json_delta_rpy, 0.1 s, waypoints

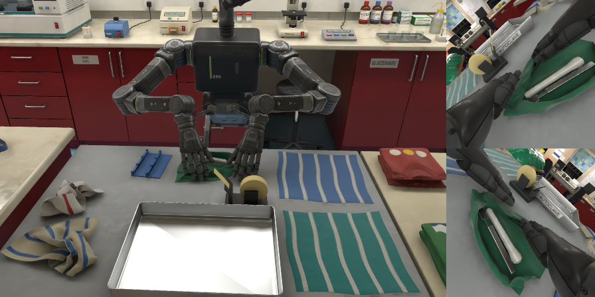R 589 -72 791, -2 7 -100, 95 32 0, 30, tips 56 104 74, 27 143 97, 5 153 102, -18 145 97, -40 123 85. L 592 89 796, -2 -6 -100, -97 23 0, 29, tips 56 -104 74, 27 -144 97, 5 -153 103, -18 -144 98, -40 -123 85. Base. Camera 1700 85 1520, -86 -5 -51, -6 100 0

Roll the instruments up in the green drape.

{"right": {"position": {"x": -0.9, "y": 0.0, "z": 0.1}, "rotation": {"roll": 0.2, "pitch": -0.1, "yaw": 0.0}, "thumb": {"thumb_x": -0.7, "thumb_y": 0.0, "thumb_z": 0.1}, "index": {"index_x": -0.1, "index_y": 0.2, "index_z": -0.7}, "middle": {"middle_x": -0.6, "middle_y": -1.2, "middle_z": 0.7}, "ring": {"ring_x": -0.1, "ring_y": 0.0, "ring_z": 0.0}, "little": {"little_x": -0.2, "little_y": -0.6, "little_z": 0.5}}, "left": {"position": {"x": -4.0, "y": -0.7, "z": 18.1}, "rotation": {"roll": 0.2, "pitch": 0.2, "yaw": -0.9}, "grip": 0.31, "thumb": {"thumb_x": -0.1, "thumb_y": -0.4, "thumb_z": 0.2}, "index": {"index_x": 0.5, "index_y": 0.2, "index_z": -0.4}, "middle": {"middle_x": -0.5, "middle_y": 0.1, "middle_z": -0.3}, "ring": {"ring_x": -0.1, "ring_y": -0.1, "ring_z": -0.1}}, "base": {"forward": 0.6, "left": 0.0, "turn_left": 0.0}}
